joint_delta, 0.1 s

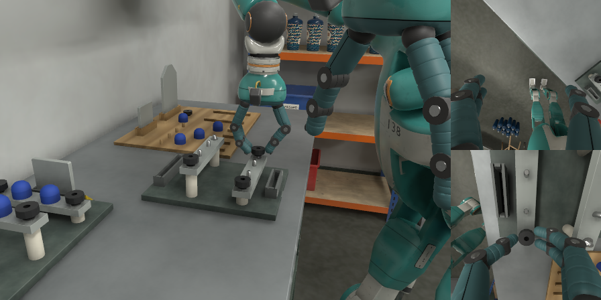R joints 119 69 -104 128 97 -66 115, 378 -166 918, 0 -1 -100, 80 -60 1, 26, tips 0 -21 144, 12 21 146, -12 22 146. L joints 134 69 -106 92 -61 84 -47, 508 232 1076, 0 0 -100, 0 -100 0, 126, tips 0 75 145, 12 -74 147, -12 -74 147. Torso joints 449. Base. Camera 736 435 1180, -40 -84 -36, -91 42 2

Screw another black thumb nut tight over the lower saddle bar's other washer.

R481502521499495485231499t500501500i500500500m500500500 B500500500
